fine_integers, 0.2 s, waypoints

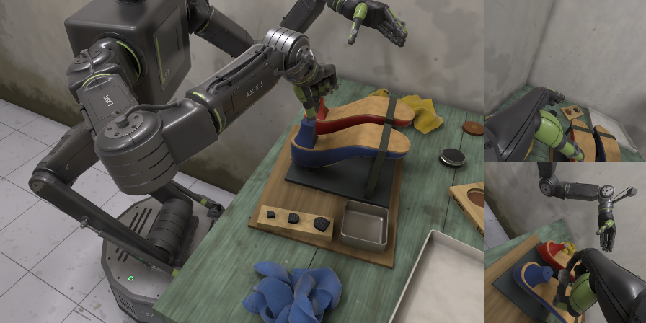R 466 -112 995, 41 0 -91, 4 100 2, 13, tips 21 27 107, 19 65 108, 6 45 63, -10 43 56, -22 42 51. L 576 121 1064, 18 -90 -40, -98 -14 -13, 96, tips 15 12 123, 21 -106 124, 4 -106 125, -13 -107 122, -28 -104 102. Base. Camera 455 -810 1474, -16 72 -68, 98 22 0
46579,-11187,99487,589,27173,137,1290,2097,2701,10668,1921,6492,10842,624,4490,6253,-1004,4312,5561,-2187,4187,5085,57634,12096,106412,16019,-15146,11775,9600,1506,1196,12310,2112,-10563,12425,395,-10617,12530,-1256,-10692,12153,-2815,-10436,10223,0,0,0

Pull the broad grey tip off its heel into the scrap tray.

48958,-14072,100564,1354,27165,-220,4,2083,3764,10165,1918,5342,10291,625,4442,6276,-1036,4258,5573,-2148,4186,5086,57632,12082,106418,16010,-15147,11790,9600,1505,1195,12310,2112,-10562,12425,395,-10616,12531,-1257,-10692,12153,-2815,-10435,10223,-6,12,-2
